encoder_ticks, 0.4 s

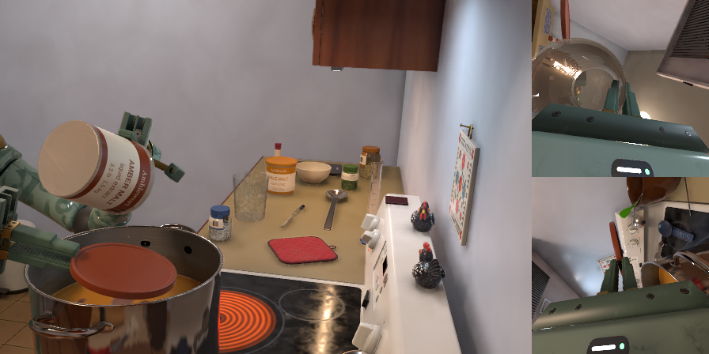R joints 123 70 -106 122 53 -50 -9, 577 -281 361, 95 19 -26, -25 -4 -97, 9. L joints 60 5 -26 95 -104 43 63, 550 -53 452, 30 -89 35, 13 40 91, 8. Torso joints 369. Base. Camera 914 -835 635, -17 95 -27, 98 19 4
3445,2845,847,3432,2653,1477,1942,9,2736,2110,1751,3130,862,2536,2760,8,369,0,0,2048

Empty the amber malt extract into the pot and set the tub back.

3445,2845,847,3432,2653,1477,1943,0,2726,2104,1759,3132,870,2528,2757,0,369,0,0,2048
